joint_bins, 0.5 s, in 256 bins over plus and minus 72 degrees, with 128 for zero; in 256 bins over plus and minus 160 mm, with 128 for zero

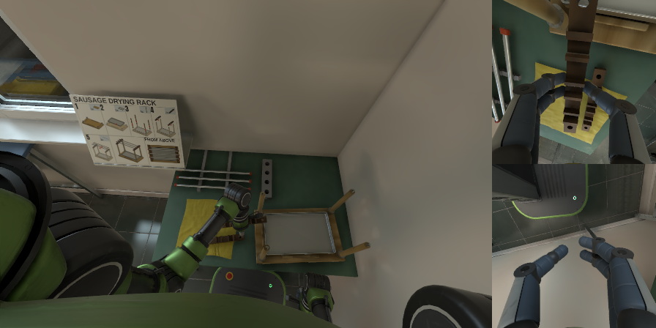R joints 0 -30 78 0 -84 0, 104 -220 750, 7 0 -100, 100 0 7, 16, tips 0 -18 145, 12 16 146, -12 16 146. L joints -23 -10 95 20 -106 44, 338 86 902, 18 5 -98, -93 -31 -19, 20, tips 0 20 145, 12 -17 146, -12 -17 146. Torso joints 836. Base. Camera 96 13 1825, 49 10 -86, 20 -98 0

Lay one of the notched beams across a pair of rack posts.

128 128 128 128 128 128 32 128 128 128 128 128 128 128 128 128 107 138 133 141 142 188 10 128 128 128 128 128 128 128 128 128 128 128 128 128
